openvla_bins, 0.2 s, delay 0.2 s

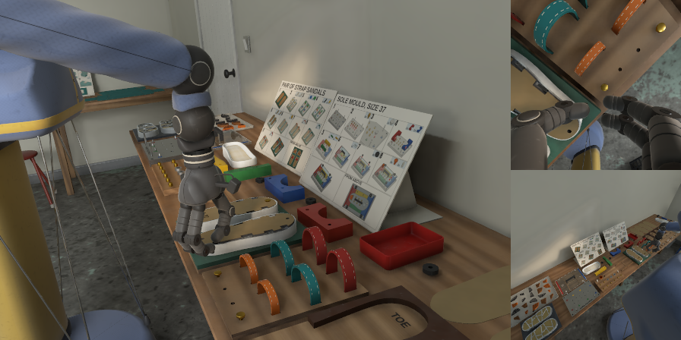R -92 157 908, 9 94 32, -53 31 -79, 18, tips 0 -21 159, 15 20 160, -15 19 160. Base. Camera 474, -9 -94 -32

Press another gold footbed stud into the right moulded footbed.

130 137 129 128 128 128 31 128 128 128 128 128 128 128 128 128 128 128 128
